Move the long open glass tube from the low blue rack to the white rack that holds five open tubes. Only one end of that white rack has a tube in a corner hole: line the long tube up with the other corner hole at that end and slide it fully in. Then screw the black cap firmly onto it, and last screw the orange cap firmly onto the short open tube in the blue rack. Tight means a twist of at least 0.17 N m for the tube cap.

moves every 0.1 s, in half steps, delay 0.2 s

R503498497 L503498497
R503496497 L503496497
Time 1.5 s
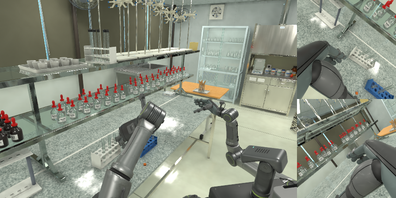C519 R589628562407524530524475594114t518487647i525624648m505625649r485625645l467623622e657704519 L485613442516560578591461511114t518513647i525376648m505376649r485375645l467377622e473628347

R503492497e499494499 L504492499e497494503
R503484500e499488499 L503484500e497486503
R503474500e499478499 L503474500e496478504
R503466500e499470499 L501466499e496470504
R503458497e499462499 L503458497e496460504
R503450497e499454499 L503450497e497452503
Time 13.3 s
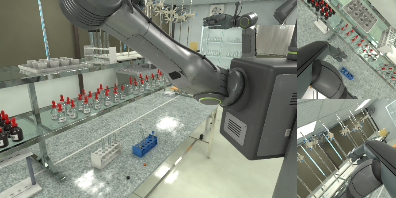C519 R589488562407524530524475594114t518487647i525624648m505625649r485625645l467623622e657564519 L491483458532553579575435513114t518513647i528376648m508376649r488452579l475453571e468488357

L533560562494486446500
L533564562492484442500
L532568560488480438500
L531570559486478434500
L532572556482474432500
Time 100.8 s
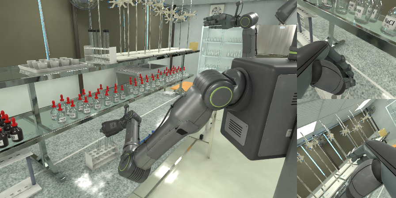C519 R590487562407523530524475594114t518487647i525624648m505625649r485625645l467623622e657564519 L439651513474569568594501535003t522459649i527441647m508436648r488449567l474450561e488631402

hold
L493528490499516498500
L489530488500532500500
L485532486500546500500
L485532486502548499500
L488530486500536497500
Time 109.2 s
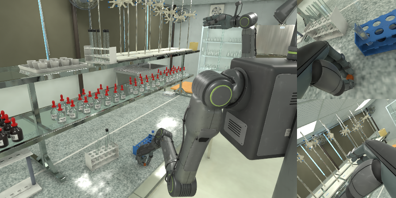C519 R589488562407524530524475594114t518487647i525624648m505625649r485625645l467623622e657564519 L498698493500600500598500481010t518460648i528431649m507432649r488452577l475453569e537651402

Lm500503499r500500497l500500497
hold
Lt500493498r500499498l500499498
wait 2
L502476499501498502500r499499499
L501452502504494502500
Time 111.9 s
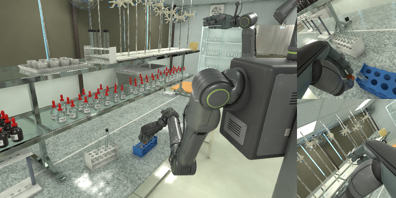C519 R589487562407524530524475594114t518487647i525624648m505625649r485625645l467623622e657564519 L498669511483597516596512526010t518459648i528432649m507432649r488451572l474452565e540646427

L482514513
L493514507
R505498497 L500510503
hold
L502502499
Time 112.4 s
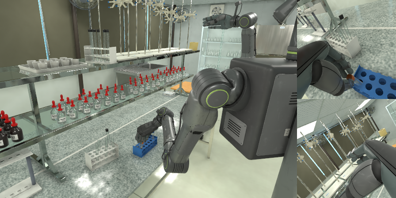C519 R589488563407524530524475594114t518487647i525624648m505625649r485625645l467623622e657564519 L494671515489598519597506525010t518459648i528432649m507432649r488451572l474452565e535645429

hold
hold
L500506500t499492498i499505498m500504499r500499499
L500510500t499491497r500499498l501499498
L500510500m500504498r500499497l501499497
L500510500t500490498r500499497
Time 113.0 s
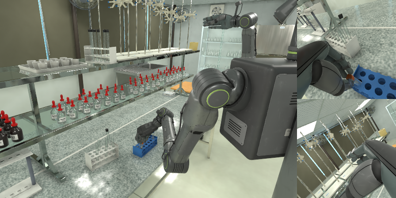C519 R589487562407524530524475594114t518487647i525624648m505625649r485625645l467623622e657564519 L494672515489598519597506525009t517459648i528432649m508432649r488451571l474452564e534645429

Lr500499497l500499498
Lr500499498
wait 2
L495502506488500494500t501486495i499507498m500506498
L489498515478500486500t501482494i499508497m499507497
L482496523470500482500
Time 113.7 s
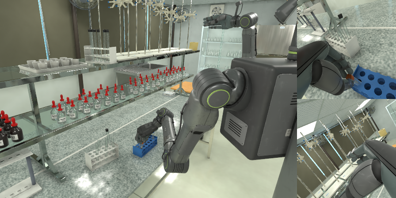C519 R590487562407524530524475594114t518487647i525624648m505625649r485625645l467623622e657564519 L494672515489598519597506525009t517459649i528432649m508432649r488449567l474450561e534645429

L480498524468500478500i498508497m499508497
L484504516474500484500
L493510507484506491500
L500514500492538496500
L502512496499574498500
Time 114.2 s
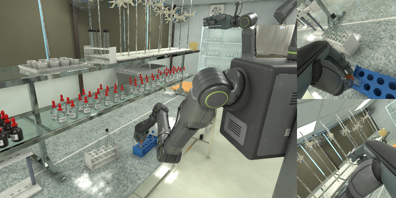C519 R589488563407524530524475594114t518487647i525624648m505625649r485625645l467623622e657564519 L491672519499600501597501525008t517458648i528433649m507432649r488449567l474450561e526638441

L501512494499604498500
L501512494500618500500
L499512496500624500500
L501512494500626500500
L501510494502626499500
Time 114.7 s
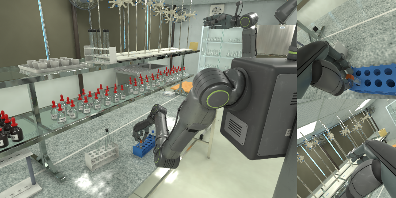C519 R589487562407524529524475594114t518487647i525624648m505625649r485625645l467623622e657564519 L491672519500600499593500463008t517458648i528433649m507433649r488449567l474450561e521643426

L501510494502626499500
L501510494502624499500
L500510493500620497500
L500510493502614496500t503483494l500500499
L500510493502606496500
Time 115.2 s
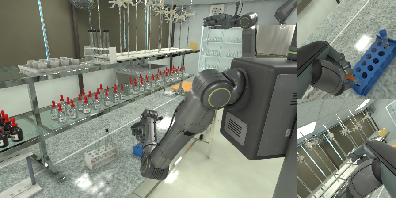C519 R589487562407524529524475594114t518487647i525624648m505625649r485625645l467623622e657564519 L492672519499600499542499409008t517458648i528433649m507433649r488449567l474450561e503639412

L498510494502602496500
L499508496500600497500
L499508496500600497500
L499508496500602497500
L499508496500604497500
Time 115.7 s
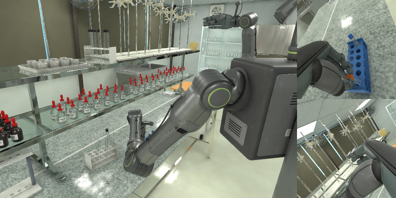C519 R589487562407524530524475594114t518487647i525624648m505625649r485625645l467623622e657564519 L492672519499600499471499404008t518458648i528433649m507433648r488449567l474450560e489630413

L499508496500606497500
L500508497500610497500t500483494i498509497m500506498
L500508497499612498500
L500508497499616498500
L502508496496618498500
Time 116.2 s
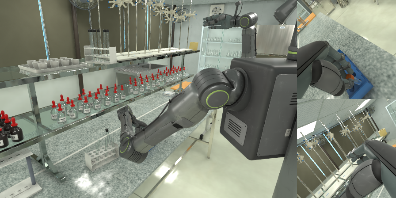C519 R589487562407524530524475594114t518487647i525624648m505625649r485625645l467623622e657564519 L491672519499600501412499453008t518458648i528433649m507433648r488449567l474450560e486622429

L503508498496620498500
L505506497496614498500
L505500497497584500500
L504494495497544500500
L504494495498488501500
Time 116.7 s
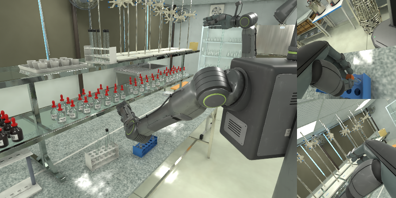C519 R589488563407524530524475594114t518487647i525624648m505625649r485625645l467623622e657564519 L491672519500600501403500526008t518458648i528433649m507433649r488449567l474450560e493613452

L503496493498440501500
L503498493498404501500
L503498493500388500500
L504498495502382499500
L505498497502382499500
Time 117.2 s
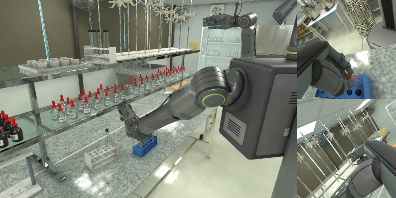C519 R589487562407524529524475594114t518487647i525624648m505625649r485625645l467623622e657564519 L491672519499600499400499500008t517458648i528433649m507433649r488449567l474450560e489617442

L503498498502384499500
L504498499503388498500
L503498498503394498500
L503498498504396499500
L505498497503398500500
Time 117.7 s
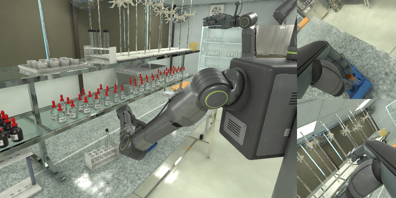C519 R589487562407524529524475594114t518487647i525624648m505625649r485625645l467623622e657564519 L491672519499600498429498430008t517458648i528433649m507433649r488449567l474450560e486626421

L503498498503398500500
L503498498503398500500
L503498498503396500500
L503498498502394503500
L502498499502390503500
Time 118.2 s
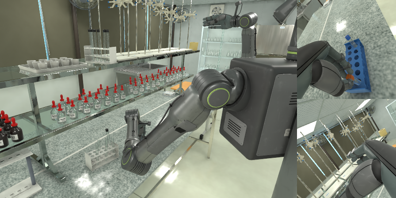C519 R589487562407524529524475594114t518487647i525624648m505625649r485625645l467623622e657564519 L491672518501600499489499401008t517458648i528433649m507433649r488449567l474450560e493634410

L502498499501382504500
L502498499500374503500
L503498500500368503500
L504498499500362503500
L504498499498360504500
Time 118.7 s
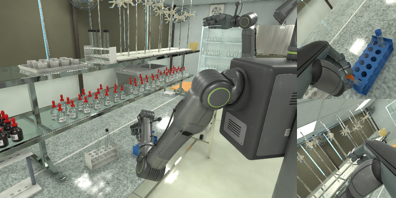C519 R589487562407524530524475594114t518487647i525624648m505625649r485625645l467623622e657564519 L491672519502600500569498427008t517458647i528433649m507433649r488449567l474450560e511642416

L505500497498378504500
L505508497498418504500
L505512497498474504500t503483495
L502512496498534504500
L502510496498580501500
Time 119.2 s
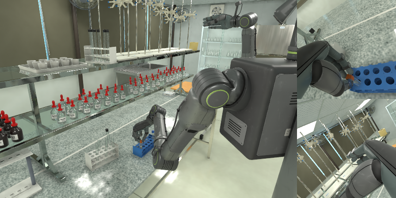C519 R589488563407524530524475594114t518487647i525624648m505625649r485625645l467623622e657564519 L491672519501600501599499487008t516458647i528433649m507432649r488449567l474450560e524641432

L501510494498606501500
L501510494500618500500
L501510494502620499500
L501510494502622499500
L501508494502620499500
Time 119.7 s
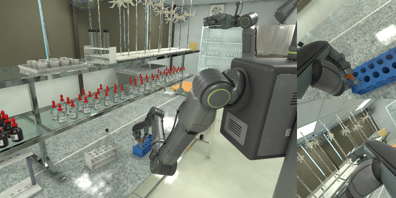C519 R589487562407524530524475594114t518487647i525624648m505625649r485625645l467623622e657564519 L491672519500600499578500437008t517458648i528433649m507433649r488449567l474450560e514643418

L501506494500606497500
L500500493502572496500
L500494493
hold
L503496500497504500500
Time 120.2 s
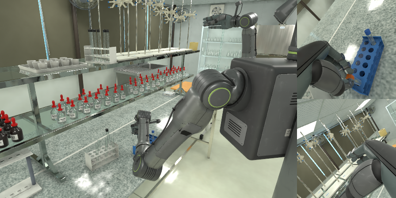C519 R589488562407524530524475594114t518487647i525624648m505625649r485625645l467623622e657564519 L491672519499600499520499402008t518458648i528432649m507433649r488449567l474450560e498637410

L507500510486502505500
L509500520474500508500t500485496
L512502528466500511500t500489497i498508497m500505498
L511502526468500510500t500493498i499505499m500503499
L508502519476500507500t500498499i500501500m500501500
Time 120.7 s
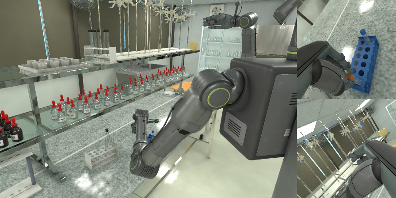C519 R589487562407524530524475594114t518487647i525624648m505625649r485625645l467623622e657564519 L492672521497599489517490402008t518458648i528433649m507433649r488449567l474450560e500636418

L506500508t501500500i500499500m500499500
hold
Lt501499500i500498500m500498500
Lt501500499i500498500m500498500
Lt501503499i500495500m500495500
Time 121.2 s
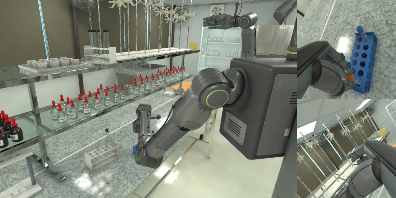C519 R589488562407524529524475594114t518487647i525624648m505625649r485625645l467623622e657564519 L492673523494598479517480404011t518461649i528432649m507432649r488449567l474450560e503635426

Lt500508499i500491500m500489500r500502505l500501502
Li500493500m500491500l501502506
Lt500503500m500496500r500503505l501502504
Lr500501506l501502506
Ll501501505
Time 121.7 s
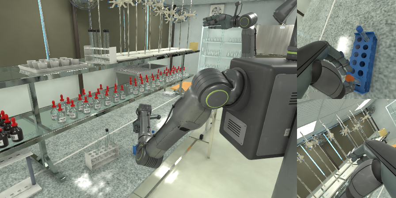C519 R589488563407524530524475594114t518487647i525624648m505625649r485625645l467623622e657564519 L493673523494598479517480404028t518468647i528423649m507421649r488451571l474452564e504635427

Lm501501500r500499504
Lr500500502l500500502
Lr500500502
Ll500500501
hold
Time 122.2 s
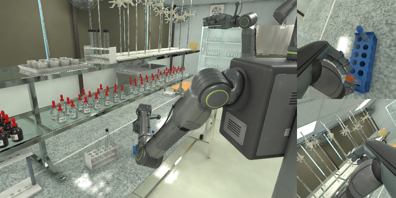C519 R589488563407524530524475594114t518487647i525624648m505625649r485625645l467623622e657564519 L493673523494598479517480404027t518467648i528422649m508423649r488452579l474454571e504635426

L503498498499502506500t500499500i500502500m500502500
L506498498497504519500i500501500m500501500
L510500498494508533500t500494499i500503499m499503499r500500498l500500499
L514500500494510543500t500499500i500501500m500501500r499500500l501500500
L514500500493510549500m500501500r499500500
L514502500491510550500t501495499i500503500m500503499r500500499l500500499
L513502498491510550500t500500501i500500501m500499500r501500500l500500501
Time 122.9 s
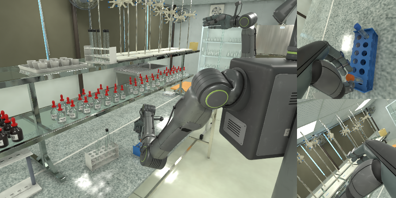C519 R589488563407524530524475594114t518487647i525624648m505625649r485625645l467623622e657564519 L493673523474594477517481403022t518464647i528425649m508425649r488452578l475454571e513639428

L512502496491510550500t500498500i500501500m500501500l501500500
L512504496491510550500t499503501i500498500m500498501r500500501l500500501
L514504495489510551500
L513504498492510547500
hold
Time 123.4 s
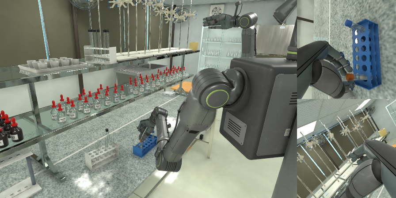C519 R589488562407524529524475594114t518487647i525624648m505625649r485625645l467623622e657564519 L493673523446581475517481403020t518463648i528425649m508425649r488452578l475454571e531644429

hold
L503498498
L500498497500500503500
L500498497
hold
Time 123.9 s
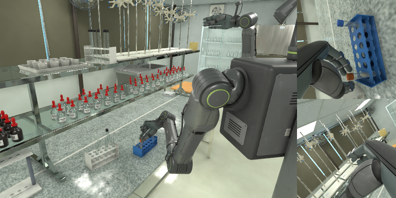C519 R589488563407524530524475594114t518487647i525624648m505625649r485625645l467623622e657564519 L494673523432569475516482403022t518464648i528424649m507425649r488452578l474454571e539646428

hold
Lt500497500i500502500m500503500
Lt500495500i500505500m500505500
Lt500495500m500505500
Lt500495500i500505500m500505500
Lt500495500i500505500m500501500
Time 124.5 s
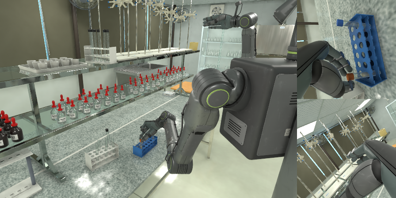C519 R589488563407524530524475594114t518487647i525624648m505625649r485625645l467623622e657564519 L494673523432569475517481403014t518460648i528428649m507429649r488452578l474454571e539646428

Lt500501500i500505500
Li500505500
Lt501488496i499504498m500507497r500500499l501500499
Lt503473491i498508496m499512495r500500496l501500497
hold
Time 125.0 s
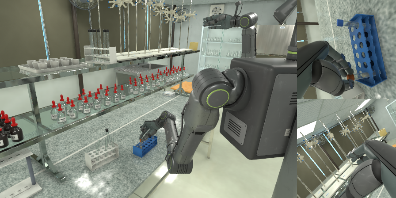C519 R589488563407524530524475594114t518487647i525624648m505625649r485625645l467623622e657564519 L494673523432569475517481403010t518460648i528434649m508430649r488452578l474454571e539646428

Lt503474490i497512495m499513494r500500496l501499497
Lt502473489i497516494m500515493r500500497l501499497
Lt503471487i496518493m500517492r500500497l501499497
Lt503468485i496519492m499518491r500499497l500500497
Lm498518490r500499497l500500497
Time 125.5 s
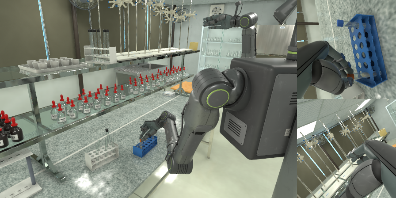C519 R589488562407524530524475594114t518487647i525624648m505625649r485625645l467623622e657564519 L494673523432569475517482403005t519455647i529432649m507431649r488452573l475453566e539646428

Lr500499497
Lm500518490r499499497l500499498
Lt503472487i497514494m502515491l500499498
Lt503470485i497516493m501517490r500499498
Lt503471487i497515494m500516491r500499499
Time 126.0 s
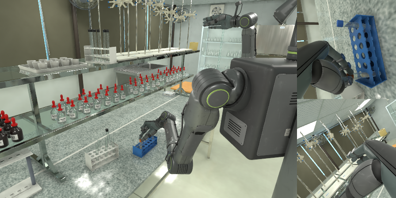C519 R589488562407524529524475594114t518487647i525624648m505625649r485625645l467623622e657564519 L494673522432569475517482403001t519452646i528434649m505431650r488451568l475452562e539646428

Lt501484493i497508496m500510494r500501502l501501502
Lt499502500i499498500m502501498r500501504l500501504
Lt498511502i500494500m502496499r500501509l500502508
Lt498512502i500494500m502495499r500501507
Lt498510502i499494501r500500505
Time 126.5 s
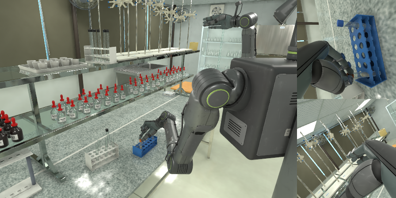C519 R589488562407524530524475594114t518487647i525624648m505625649r485625645l467623622e657564519 L494673522432569475517482403004t520452646i529431649m506430650r488452571l474453564e539646428

Lt499503501m502497500r500500503l501500502
Li499496501
L500500500i499497501m502499500
L494502499
L493504500t500495500i499500501m501502500
L492504499t500493500i499503501m501505500
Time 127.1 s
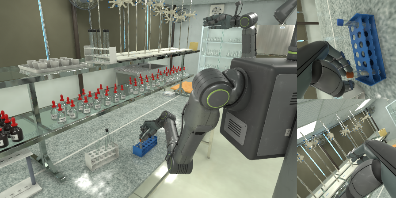C519 R589487562407524530524475594114t518487647i525624648m505625649r485625645l467623622e657564519 L494673522432569475517482403018t518462649i529427649m507426649r488452578l475454571e539646428

Lt500493500i499504501m501505500
Lt500493499i500504500m501506499
L497504495t500494499i500505500m501506499
Lt500499499i499505500m501507499
Li499506500m501507499
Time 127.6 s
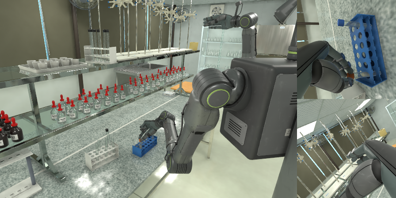C519 R590488563407524530524475594114t518487647i525624648m505625649r485625645l467623622e657564519 L493673523432569476517482403006t518455649i529432649m507430650r488452578l475454571e538646428

L498504494i499506499m501508498
Lt501487496i498506498m500507496r500500499
Lt503473490i496511495m500512492r500500497l500499497
Lt505461482i495516492m499518489r500500496l501500497
Lt505462482i495517492m499519489l501499497
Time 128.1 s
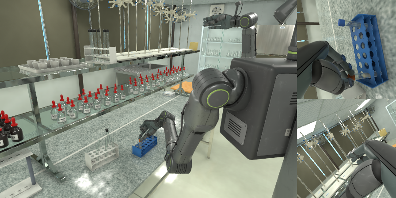C519 R589488562407524529524475594114t518487647i525624648m505625649r485625645l467623622e657564519 L493673523432569476517482403004t518456648i529436649m507433651r488452578l475454571e538646428

Lr500500497l501499497
Lr500500497
Li496518492r500500497l500500497
Lt505465483r500499497l500500497
hold
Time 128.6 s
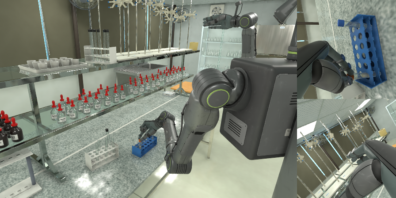C519 R589488562407524529524475594114t518487647i525624648m505625649r485625645l467623622e657564519 L493673523432569475517482403000t517452647i528435649m504434650r489452572l475452565e538646428

Lr500499497l500499498
hold
Lr499499497l500499498
hold
L502498499500500500500
Lr500498499l500499500
hold
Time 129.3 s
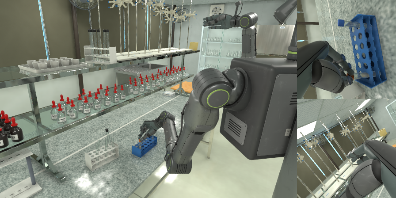C519 R589488562407524529524475594114t518487647i525624648m505625649r485625645l467623622e657564519 L493673523432569476517482403000t517452647i529435649m504434650r488449567l474451561e538646428

hold
L502498499500500500500
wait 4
Lt504475488i497512494m502514491r500501502l501501502
Lt502495497i499499499m502502496r500504504l502503504
Lt500511501i500490500m502492499r500503510l501502508
Lt500514501i500490500m502490499r500501506l500501505
Lt499514501i500491500m502491499r500500503l500501503
Lt500506501i499493501m502494500r500500503l500500502
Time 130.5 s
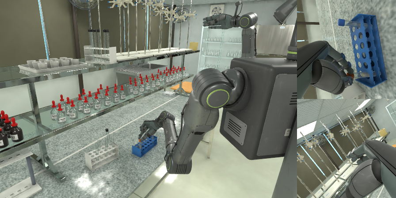C519 R589487562407524530524475594114t518487647i525624648m505625649r485625645l467623622e657564519 L493673523432569476517482403010t518457647i529430649m505429649r488452574l475453567e538646428

Lt500501500i498495501m502496500
L500498497t500499500i499500500l500500502
Lt500499500i500502500m501499501r500500501
Lr500500501
Lm500501500
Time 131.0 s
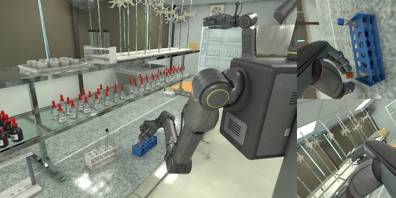C519 R589488563407524530524475594114t518487647i525624648m505625649r485625645l467623622e657564519 L493673523432569476517482403026t518465648i528422649m508421649r488452578l474454570e538646428

Li500501500m500501500
Lm500502500
hold
hold
Lm500501500
L497500500499498496500
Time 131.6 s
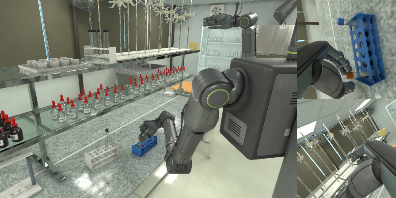C519 R589488563407524530524475594114t518487647i525624648m505625649r485625645l467623622e657564519 L493673523432569476517482403024t518465648i528424649m508423649r488452579l474454571e538646428

L486502505502492486500
L479504508504488478500m499501501
L483504507503488481500m499500501
hold
hold
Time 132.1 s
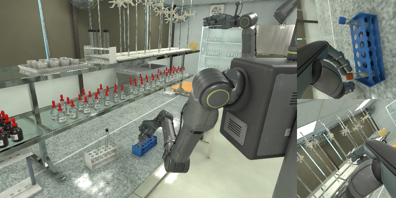C519 R589488563407524530524475594114t518487647i525624648m505625649r485625645l467623622e657564519 L491674524440575473520482404024t518465648i528424649m507424650r488452579l474454571e532644430

L500496497
hold
hold
Lt500497500i500503500m500504500
Lt500494500i500506500m500506500
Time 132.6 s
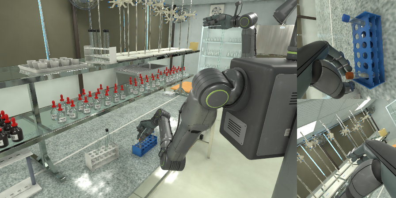C519 R589487562407524530524475594114t518487647i525624648m505625649r485625645l467623622e657564519 L490674524442576473521482404024t518465648i528424649m507424650r488452579l474454571e531643431

Lm500506500
Lt500495500i500506500m500506500
Lt500499500i500501500m500506500
Lm500506499
Lt501494498i500505498m500503498
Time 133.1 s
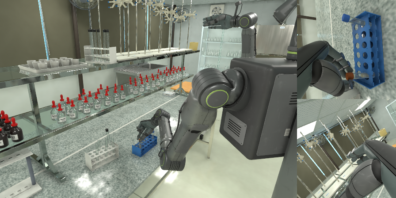C519 R589488563407524530524475594114t518487647i525624648m505625649r485625645l467623622e657564519 L490674524442576473521482404012t518461649i528429650m507432650r488452579l474454571e531643431

Lt502480493i499511496m500508495r500500498l501500498
Lt503471489i497515495m499512493r500500496l501499497
Li497515495
Li497516494r500500496l501499497
Lt503473490i497517494r500500497l501499497
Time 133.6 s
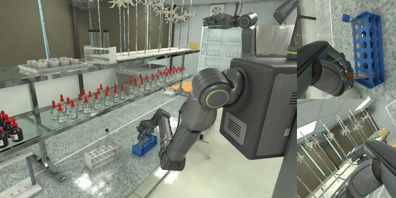C519 R589488563407524530524475594114t518487647i525624648m505625649r485625645l467623622e657564519 L490675524442577473521482404007t518458647i528430649m507437648r488452576l475453568e531643431

Lt503473489r500500497
Lt503472489r500499497l500500497
Lt504471488i496518493m500510494r500499497
Lr500499497l500500497
Lt504470487m499511494r499499497l500499498
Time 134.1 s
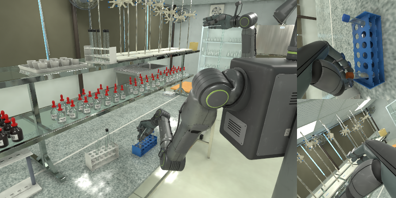C519 R589488563407524530524475594114t518487647i525624648m505625649r485625645l467623622e657564519 L490674524442577473521482404006t518457648i529430650m507437648r489451570l475452563e531643431

Li495519492m499511494
Lt504469487r499499498l500499499
Lt504469486i495520491r500498499l500499499
Lt504472489i497518493m499510495r500499499
Lt501488496i499508498m500504498
